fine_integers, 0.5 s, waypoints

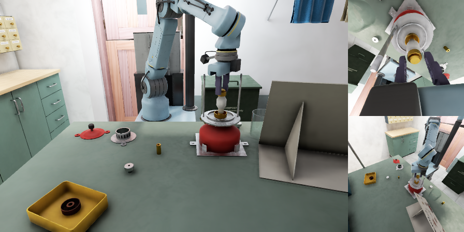R 466 295 202, 1 1 -100, 82 -58 0, 36. Base. Camera 1184 180 405, -92 -7 -39, -6 100 -3
46568,29535,20209,-27893,-14395,-132,3561,0,0,0

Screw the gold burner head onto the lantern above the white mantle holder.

46375,27883,20175,-17411,-26218,-90,3561,1,9,0
